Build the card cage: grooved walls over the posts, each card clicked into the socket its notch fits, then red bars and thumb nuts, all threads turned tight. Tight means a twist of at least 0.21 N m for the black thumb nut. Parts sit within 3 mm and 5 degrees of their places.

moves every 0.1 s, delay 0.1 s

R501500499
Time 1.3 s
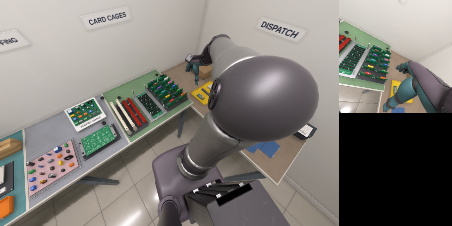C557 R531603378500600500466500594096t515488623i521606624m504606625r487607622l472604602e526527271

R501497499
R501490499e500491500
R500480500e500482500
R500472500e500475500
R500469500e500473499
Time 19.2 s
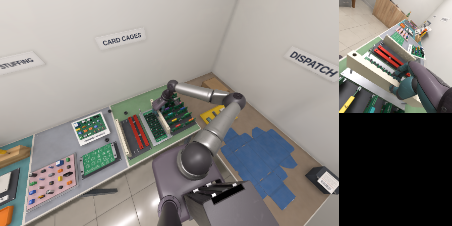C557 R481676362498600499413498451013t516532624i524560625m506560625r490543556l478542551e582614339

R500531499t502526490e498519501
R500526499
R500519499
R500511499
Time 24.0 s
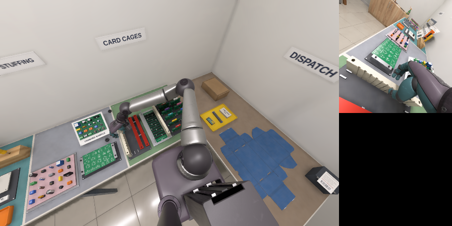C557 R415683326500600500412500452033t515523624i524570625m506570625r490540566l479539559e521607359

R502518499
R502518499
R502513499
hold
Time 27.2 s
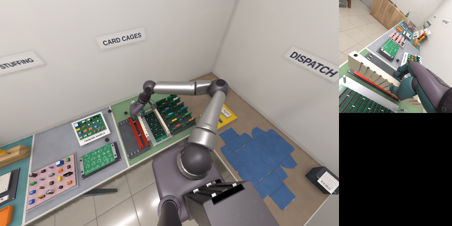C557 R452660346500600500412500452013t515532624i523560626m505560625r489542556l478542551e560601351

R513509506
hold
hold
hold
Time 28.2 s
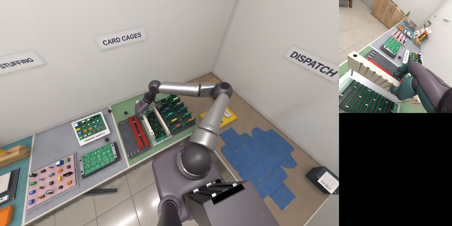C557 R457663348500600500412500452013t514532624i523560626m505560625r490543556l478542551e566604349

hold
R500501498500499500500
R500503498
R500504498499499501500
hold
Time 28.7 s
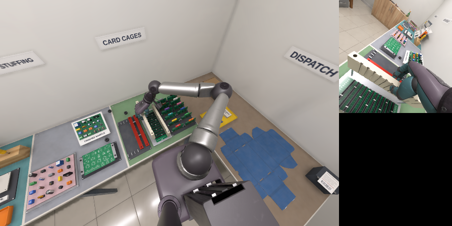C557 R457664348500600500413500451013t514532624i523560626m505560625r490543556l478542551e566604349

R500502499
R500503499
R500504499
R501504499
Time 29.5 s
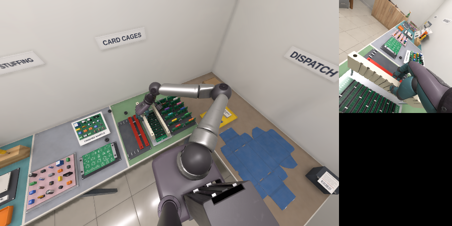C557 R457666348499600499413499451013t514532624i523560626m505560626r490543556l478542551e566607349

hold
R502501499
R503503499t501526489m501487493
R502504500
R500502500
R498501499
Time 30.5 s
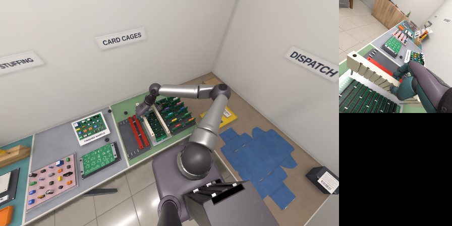C557 R457668348499600499413499451013t514531624i523560626m507560625r490543556l478542551e566607349

R502500500
R501501500
R500500500
R499500500t502527490m498488494
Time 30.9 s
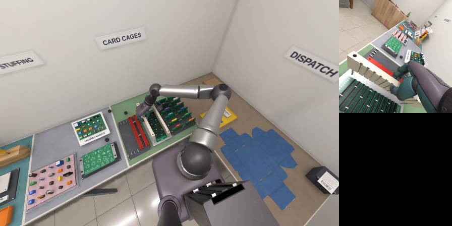C557 R457669348499600499413499451013t514531624i523560626m507560625r490543556l478542551e566607349

R500500499
hold
R501499498
hold
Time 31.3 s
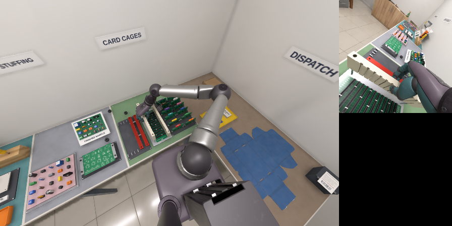C557 R457669348499600499413499451013t514531624i523560626m506560625r490543556l478542551e566608349

hold
hold
R500509499e499507501
R500519499e497513502
R501529499e497519502
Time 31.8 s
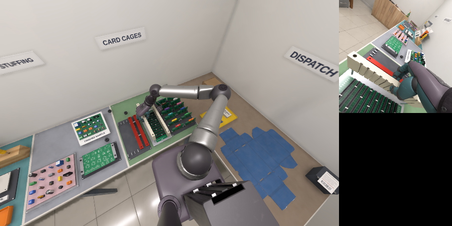C557 R457672348499600499413499451013t514531624i523560626m506560625r490543556l478542551e566609350

R501531499
R501532499
R500530499
R501526499
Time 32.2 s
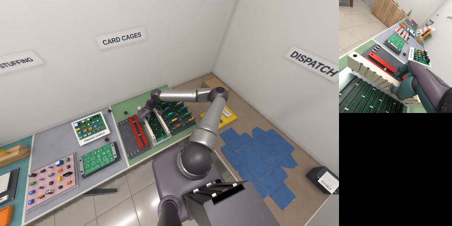C557 R457681348499600499413499451013t514532624i523560626m506560625r490543556l478542551e565613350

R501520499
R501511499
R501505499
hold
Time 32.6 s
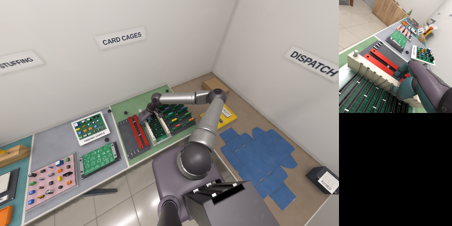C557 R457688348499600499413499451013t514531624i523560626m506560625r490543556l478542551e565617350

hold
Rt502521493i499489496m500490496
Rt501507498i500496499m500497499
Rt500499500i500501500m500501500
Rt500497500i499503500m500503500
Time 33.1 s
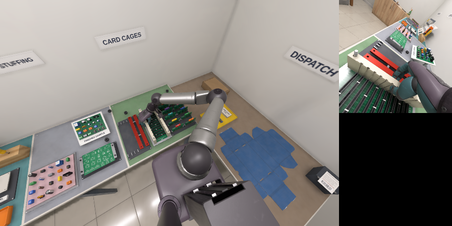C557 R457688348499600499413499451014t514531624i523560626m506560626r490543556l478542551e564617350

Rt500495500i499505500m500505500
R500501499t500491500i500510500m500510500r500498503l501498504
R500500499t501494500i501508500m500508500r500499503l500499503
Rt501497500i501504499m500504499r500498506l501498506
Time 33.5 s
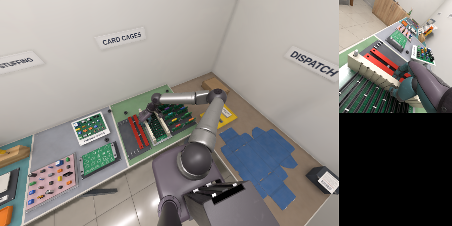C557 R457688348499600499413499451030t514524624i523568626m506568626r490542558l478541553e564617350

Rl500499503
Rt500501500l500500503
R500498499r500500502l500500502
R500490499r500500502e500497500
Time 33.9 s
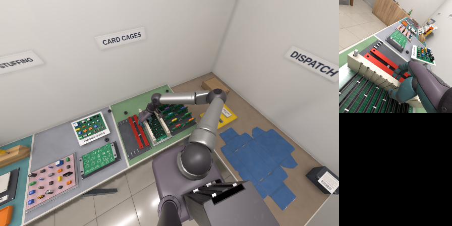C557 R457688348499600499413499451033t515523624i523570625m506570625r490541562l478540557e564617350

R500481499r500500502e503493499
R501475499r500500502l501500501e502490499
R501476499e503490499
R501483499
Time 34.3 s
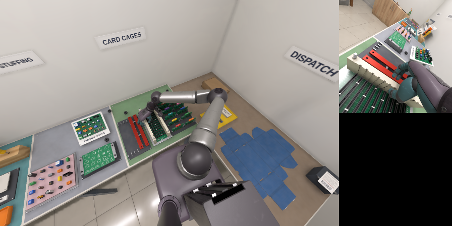C557 R457684348499600499413499451032t515523624i523570625m506570625r490541565l478539559e565615350

hold
hold
hold
hold
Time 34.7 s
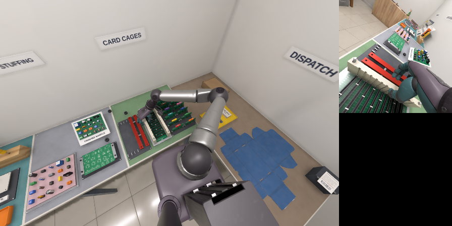C557 R457680348499600499413499451032t515523624i523570625m506570625r490541566l479539559e565614350

Rm500500501
Rt500496501i500505502m500496498
Rt500486502i498517503m499484487
Rt500474501i495526501m499475469
Rt500471498i493527497m500479461
Rt500478497i494518496m501491469
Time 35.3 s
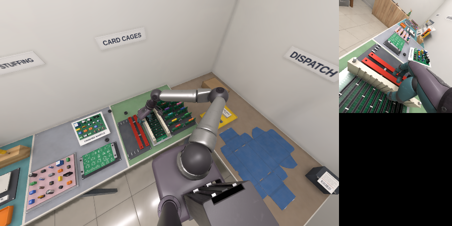C557 R457680348499600499413499451046t515510626i521587628m505553610r490541566l479539559e565614350

Rm501498481
Rm501500491
Rm500500495
R502499500t500510501i499495501
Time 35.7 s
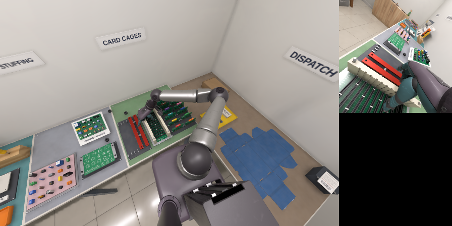C557 R457680348499600499413499451071t515488623i516605624m506544576r490541566l479539559e565614350

R513499506t500516500i499489501
R528499513t500515498i500487501
R544498521t500511492i500487494e534504480
R554498526t501512485i500488487e539505475
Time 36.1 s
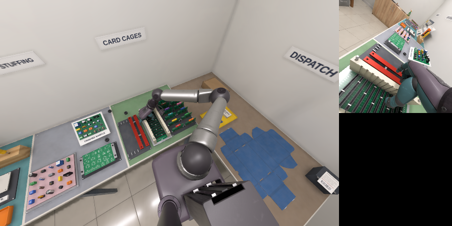C557 R461680350499600499413499451051t515503623i515594625m506544574r490541566l479539559e568614349

R560498529t501510487i501489485e538507473
R562498530500500500500t500505500i501494498m500500499e536506472
R563498531t500501497i501498495m501500500e533505472
R563497531t498501496i500499495e528504474
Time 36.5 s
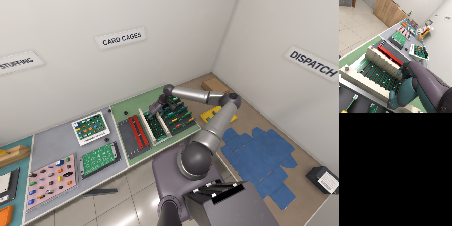C557 R479679359499600499413499451031t516515611i516579612m506544574r490541566l479539559e581615340

R563497530t499501495m500500501e524503476
R563498530t500500498e522502477
R562499530500501500500e518503480
R562498530e514501484
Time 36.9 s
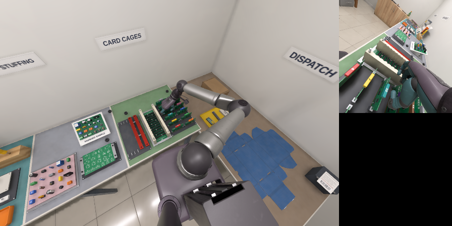C557 R502679371499600499413498451030t515516607i516578607m506544574r490541566l479539559e591618330

R561500530e511501487
R558503528e508501490
R544512521e504508494
R528519513e500510499
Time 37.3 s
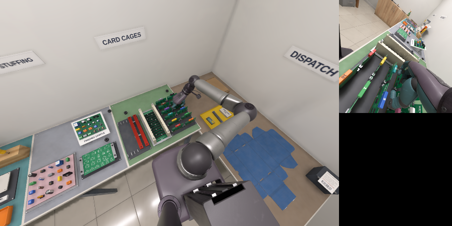C557 R519678380498600499412498452030t516516607i516578607m506544575r490541566l479539559e594617326

R513518506
R505511501
hold
hold
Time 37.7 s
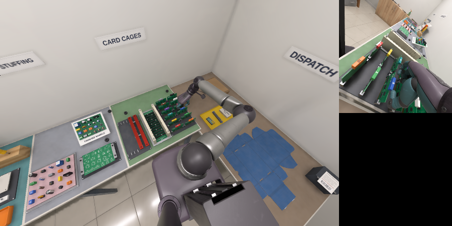C557 R526684383498600499412498452030t516516607i516578607m506544575r490541566l479539559e594621326

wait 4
R499499499
hold
hold
R498505500
R498510500
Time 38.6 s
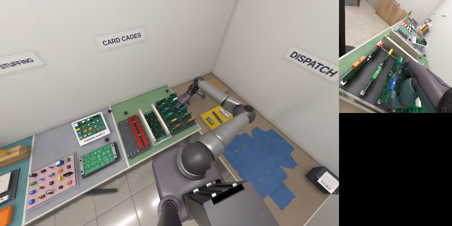C557 R526684383499600499412498452030t516516607i516578607m506544575r490541566l479539559e594621326

R498514500
R499513500t501503499i501495500
R499509499t501504499
R499504499t501505499i501495500
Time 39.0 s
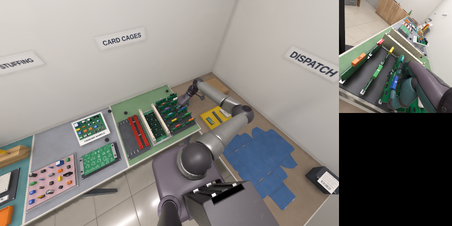C557 R526688384499600499412498452029t516516607i516577607m506544575r490541566l479539559e593622326

Rt500505500i500496500
hold
Rt500499500i500499500
Rt500502499i501496498m500500498r500500499l500500499
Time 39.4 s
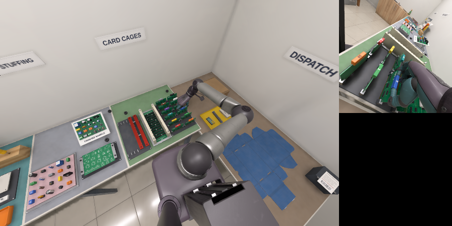C557 R526689384499600499412498452023t516520606i517572608m506544575r490541566l479539559e593623327

Rt500505499i501494498m500500497r500500497l500500497
R500497499t500506499i501494498m500500497l501500497
R500484499t501507499i501493498m500500497r500500497
R500468499i501493498m500500497r500500497l501501498e503485498
R500447499t501508498m500500497l500500498e504476497
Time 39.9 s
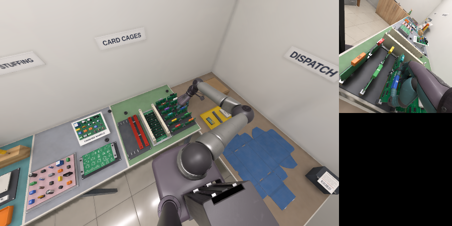C557 R526687384499600499412498452022t517521607i517571607m506544571r490541562l479540556e593622326

R496434498m500500497r500500497l500500498
R478437497i501492498m500500497l500500498
R455450496t500507498m500500497r500501497l500501498e487475515
R433469495e476487527
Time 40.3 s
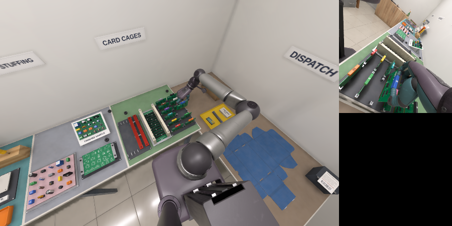C557 R522668384499600499412498452022t517521607i517571607m506544567r490541559l479540553e594613326

R420484495m500500497r500501498l500501498
R413494494
R411498494e456497538
R410499493m500501499r500501499e452498537
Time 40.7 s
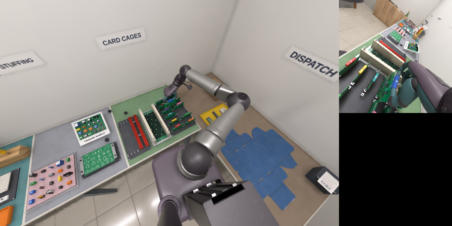C557 R494662382499600499412499452022t517521607i517571608m506544563r490542557l478541551e581608339

R411500494e447500536
R415500494e444497533
R422501494e446500528
R440507495
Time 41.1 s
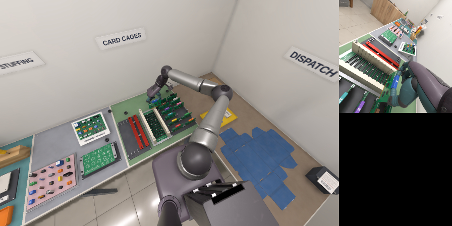C557 R466662380499600499412499452022t517521607i517571608m506545563r490542556l478541551e563608351

R460514496
R480521498
R492522499
R498517499
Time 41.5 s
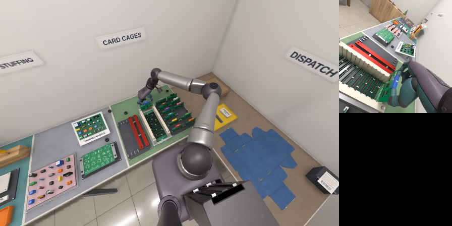C557 R456667380499600499412499452022t517521607i517571608m506545563r490542556l478541551e556609354

hold
hold
hold
hold
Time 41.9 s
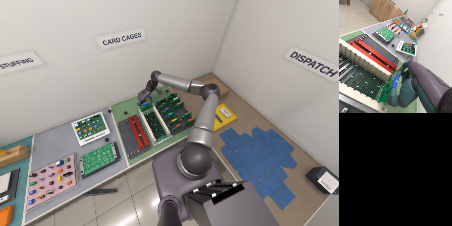C557 R455671380499600499412498452022t517521607i517571608m506545563r490542556l478541551e555611354

hold
hold
R501499499
R502499499
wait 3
R500502499502500500500
R500505499504499500500
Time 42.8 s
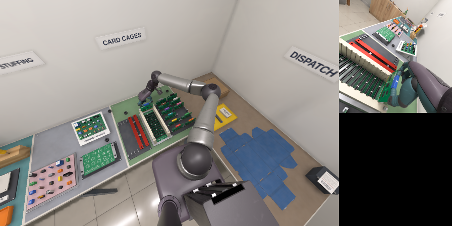C557 R456671380499600499412498452022t517521607i517571608m506545563r490542556l478541551e556611354

R501508499
R501509499
R501509499
R500508499
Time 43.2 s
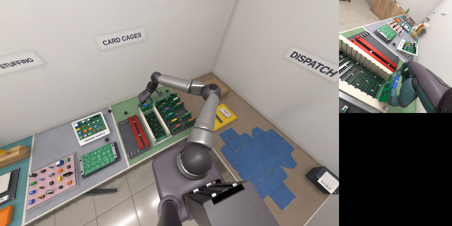C557 R456673380499600502413500451022t517521607i517571608m506545563r490542556l478541551e556612354

R500506499
hold
hold
hold
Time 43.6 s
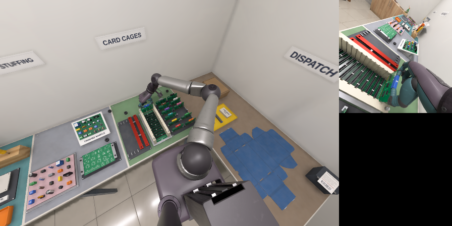C557 R456675380499600502413500451022t517521607i517571608m506545563r490542556l478541551e556613354

hold
R501511499
R501523499e499515500
R501531499e499519500
R500531499e498519500
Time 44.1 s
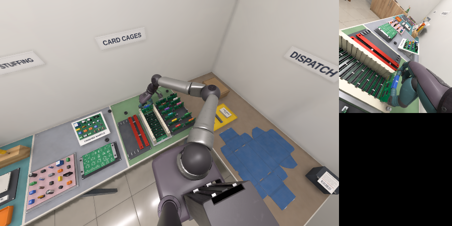C557 R456680380499600502413500451022t517521607i517571608m506545563r490542556l478541551e556616354

R500526499e498515500
R500521499e499514499
R500517499e499512499
R501514499e498508500
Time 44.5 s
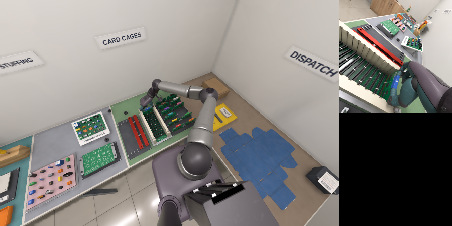C557 R455687380498600502413500451022t517521606i517571607m506545563r490542556l478541551e555619354

R501506499e499504500
R501499498e501497500
R501497498500500500500e501499500
hold
